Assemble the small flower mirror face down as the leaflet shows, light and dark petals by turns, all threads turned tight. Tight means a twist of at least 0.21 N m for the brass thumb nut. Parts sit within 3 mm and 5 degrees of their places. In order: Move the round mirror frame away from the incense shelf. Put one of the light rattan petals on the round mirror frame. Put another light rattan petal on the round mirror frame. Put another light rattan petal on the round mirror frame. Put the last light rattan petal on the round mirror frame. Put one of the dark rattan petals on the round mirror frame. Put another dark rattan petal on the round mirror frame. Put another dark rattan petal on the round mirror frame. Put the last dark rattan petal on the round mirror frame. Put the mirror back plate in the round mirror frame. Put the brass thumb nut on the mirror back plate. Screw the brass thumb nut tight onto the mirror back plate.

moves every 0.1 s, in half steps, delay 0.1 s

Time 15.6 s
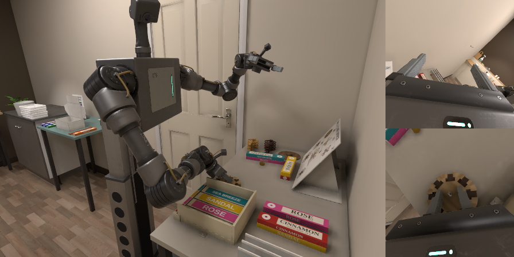C518 R538640480564572525536500407036e474594394 L580505481509507401408462489110e554546588

R500500500500500500464
hold
hold
hold
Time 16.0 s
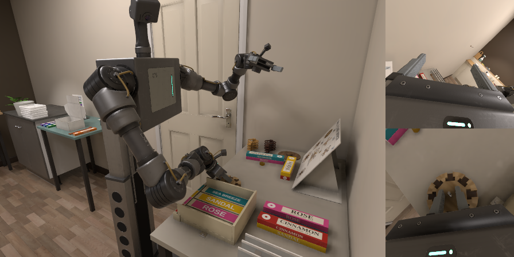C518 R538640480564572525536500407019e474594394 L580505481509507401408462489110e554546588

hold
hold
R500498500
R500484500
R506472502500496500500
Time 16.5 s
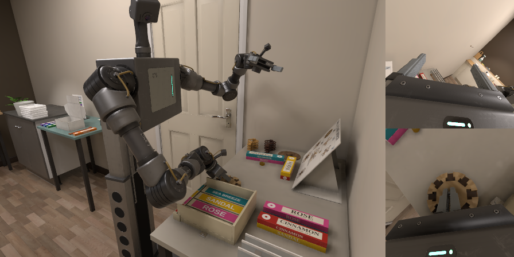C518 R538640480564572525536500407004e474594394 L580505481509507401408462489110e554546588

R526472510500488500500
R548480518500480500500
R564490525500472500500
R570496527500466500500e536488529
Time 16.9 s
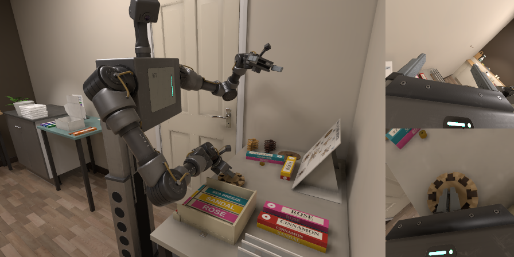C518 R544636482562572531545500411004e474595396 L579505481509507401408462489110e554546588

R570498527500464500500
R567500524500466500500
R552506520500474500500
R538516512500484500500
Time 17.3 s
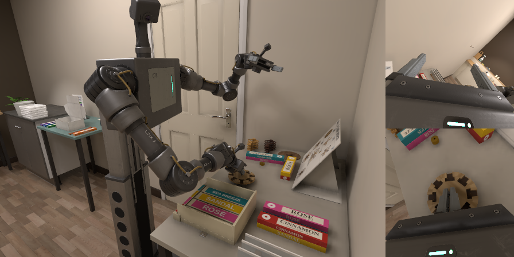C518 R558636488552573544565500424004e483591402 L580505481509507401408462489110e554546588

R519522506500492500500
R507520501
R500512500
hold
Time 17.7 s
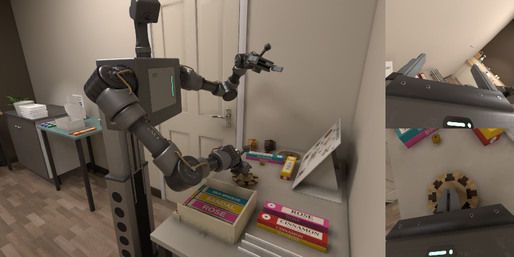C518 R562640489550573547569500427004e487588405 L580505481509507401408462489110e554546588

hold
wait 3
R497500500
hold
hold
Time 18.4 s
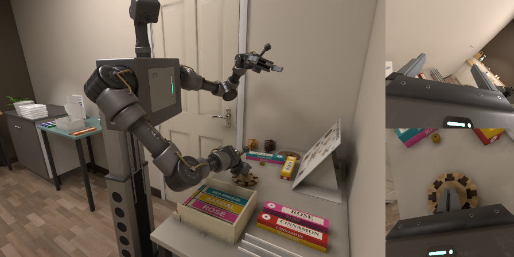C518 R562640489550573547569500427004e487588405 L580505481509507401408462489110e554546588

hold
R499500499500500500531
hold
hold
hold
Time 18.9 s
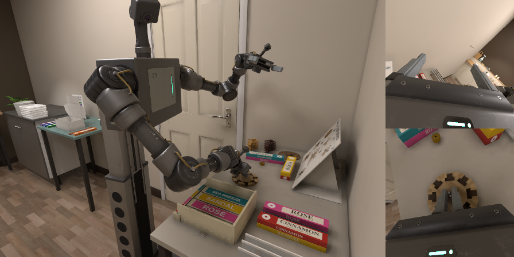C518 R561640489550573547569500427018e487588405 L580505481509507401408462489110e554546588

hold
hold
R500498500 L500504503501500499496
R500488500 L502524518507500495500
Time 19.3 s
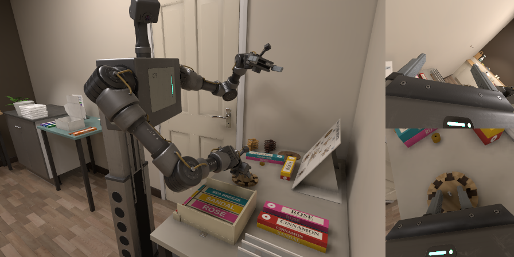C518 R561640489550573547569500427035e487588405 L580505481509507401408462489110e554546588

R500474500 L505550539514500494489
R498452496 L509578562522502487500
R492436485500502500500 L510596576529504483490
R477434453501508499500e485498454 L512606583536506481500
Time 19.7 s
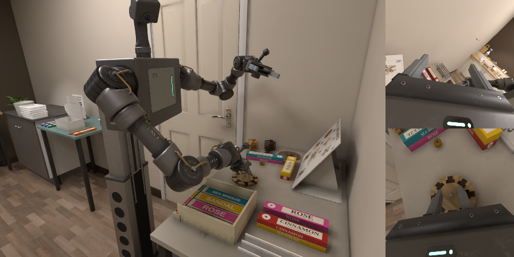C518 R561634489550572547569500427035e488587404 L581517490509517402406470486092e549546595

R463446419501512499500e462506429 L511610584540508479489
R451458389501518499500e444510413 L511610584544510478500
R446468380501520499500e435506407 L509610583547512475489
R445474379501522499500e428502406 L512610586548516476500
